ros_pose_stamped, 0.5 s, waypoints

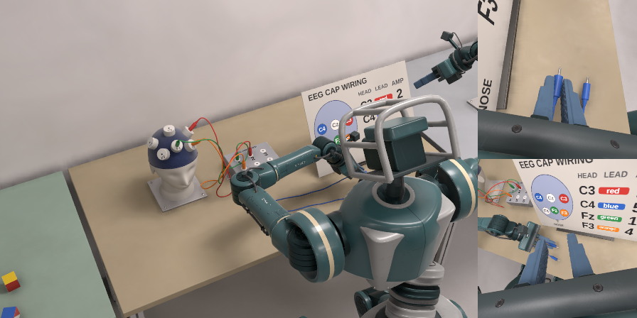R 370 -369 1124, 53 46 -71, 42 -87 -24, 27. L 387 -202 818, -9 -70 -71, -98 18 -5, 11. Base. Camera -714 753 2116, 69 -32 -66, -45 -89 -3
right_pose: {position: {x: 0.3703, y: -0.3691, z: 1.1242}, orientation: {x: -0.911, y: -0.162, z: -0.326, w: 0.192}}
right_gripper: {position: 0.0271}
left_pose: {position: {x: 0.3875, y: -0.2019, z: 0.8181}, orientation: {x: 0.587, y: -0.715, z: 0.260, w: 0.276}}
left_gripper: {position: 0.0107}
base: {forward: 0.0000, left: 0.0000, turn_left: 0.000}

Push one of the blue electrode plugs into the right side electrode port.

right_pose: {position: {x: 0.3707, y: -0.3688, z: 1.1241}, orientation: {x: -0.912, y: -0.162, z: -0.326, w: 0.191}}
left_pose: {position: {x: 0.4234, y: -0.0120, z: 0.8880}, orientation: {x: 0.622, y: -0.704, z: 0.341, w: 0.033}}
left_gripper: {position: 0.0000}
base: {forward: 0.0000, left: 0.0002, turn_left: 0.000}
